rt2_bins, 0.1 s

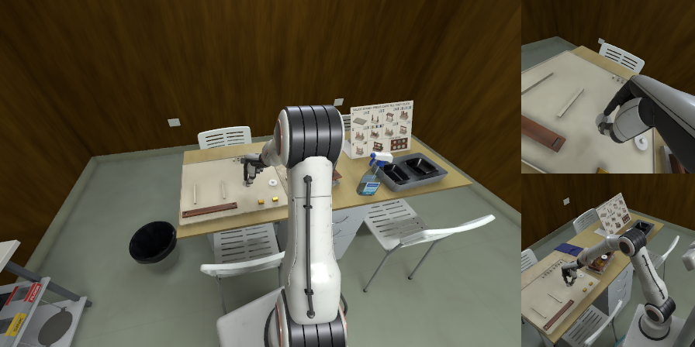R 684 -101 85, 1 26 -96, 99 -13 -2, 8, tips 21 45 177, 22 86 178, 9 62 93, -14 58 82, -30 58 75. Base. Head -24 43. Camera 18 123 794, 66 -29 -69, -40 -91 0

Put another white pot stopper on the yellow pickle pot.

0 116 119 139 128 131 122 255 128 128 128 128 128 128 128 128 128 128 129 127 128 128 128 128 128 128 128 128
